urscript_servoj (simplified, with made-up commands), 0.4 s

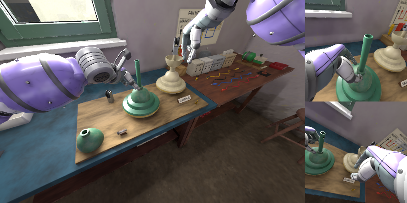R joints 131 58 -61 109 -104 97 -134, 536 -244 293, 0 0 -100, 100 0 0, 9, tips 15 30 124, 15 64 125, 6 44 74, -10 40 66. L joints 118 29 -79 102 50 -64 101, 612 -53 162, 9 -58 -81, -98 -18 2, 23, tips 15 -20 124, 15 -74 125, 7 -44 73, -10 -40 66. Torso joints 293. Base. Camera 201 -22 422, 72 -19 -67, -26 -97 0
right: servoj([2.2882, 1.0158, -1.0686, 1.8998, -1.8194, 1.6886, -2.3423])
right: rq_move(231)
right: set_thumb([0.015, 0.030, 0.124])
right: set_index([0.015, 0.064, 0.125])
right: set_middle([0.006, 0.044, 0.074])
right: set_ring([-0.010, 0.040, 0.066])
left: servoj([2.0679, 0.4977, -1.3874, 1.7745, 0.8776, -1.1184, 1.7617])
left: rq_move(193)
left: set_thumb([0.015, -0.020, 0.124])
left: set_index([0.015, -0.074, 0.125])
left: set_middle([0.007, -0.044, 0.073])
left: set_ring([-0.010, -0.040, 0.066])
set_torso([0.293])
set_base([0.000, 0.000, 0.0000])

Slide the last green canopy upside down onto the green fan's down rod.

right: servoj([2.2902, 1.0152, -1.0680, 1.8995, -1.8187, 1.6905, -2.3424])
right: rq_move(229)
right: set_thumb([0.016, 0.029, 0.125])
right: set_index([0.015, 0.065, 0.126])
right: set_middle([0.006, 0.043, 0.074])
left: servoj([2.0021, 0.7641, -1.3306, 1.8525, 1.0144, -0.8659, 1.6352])
left: rq_move(194)
left: set_index([0.015, -0.073, 0.125])
set_base([0.000, 0.000, 0.0001])
